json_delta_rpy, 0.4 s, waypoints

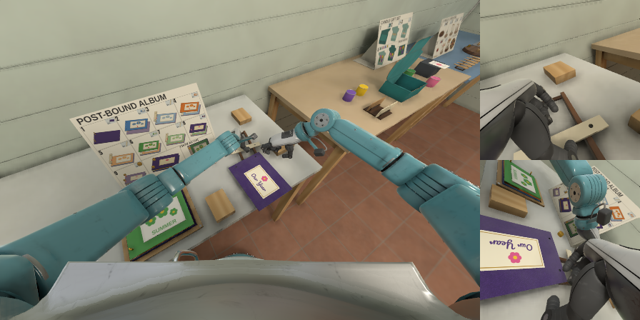R 500 -141 927, 1 4 -100, 23 97 4, 29, tips 16 16 107, 16 78 108, 7 44 74. L 614 -26 875, 20 -49 -85, -93 -36 -2, 33, tips 15 -12 114, 16 -78 110, 6 -43 74. Base. Head 0 54. Camera 116 0 1435, 58 0 -81, 0 -100 0

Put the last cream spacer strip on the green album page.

{"right": {"position": {"x": 0.0, "y": 0.1, "z": 0.0}, "thumb": {"thumb_x": -0.3, "thumb_y": -0.7, "thumb_z": 0.2}, "index": {"index_x": 0.1, "index_y": -0.1, "index_z": -0.1}, "middle": {"middle_x": 0.0, "middle_y": 0.2, "middle_z": -0.3}}, "left": {"position": {"x": -5.9, "y": -1.4, "z": -1.7}, "rotation": {"roll": 0.0, "pitch": 0.3, "yaw": 0.0}, "grip": 0.26, "thumb": {"thumb_x": 1.0, "thumb_y": -6.2, "thumb_z": -7.1}, "index": {"index_x": 0.6, "index_y": 4.1, "index_z": -2.4}, "middle": {"middle_x": 0.0, "middle_y": 0.0, "middle_z": 0.9}}, "base": {"forward": -0.1, "left": -0.1, "turn_left": 0.0}}
